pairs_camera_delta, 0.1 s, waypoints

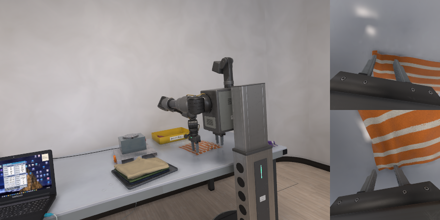R 460 277 1615, 11 99 12, -39 -7 92, 48. L 240 316 1517, 11 99 12, -39 -6 92, 48. Base. Camera 545, -11 -99 -12

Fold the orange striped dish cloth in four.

R: position x=-10 y=-23 z=+15 rotation rx=-0.2 ry=-0.3 rz=+0.3 | L: position x=-8 y=-23 z=+12 rotation rx=+0.2 ry=+0.5 rz=+0.0 | base forward=+0 left=+0 turn_left=+0.0
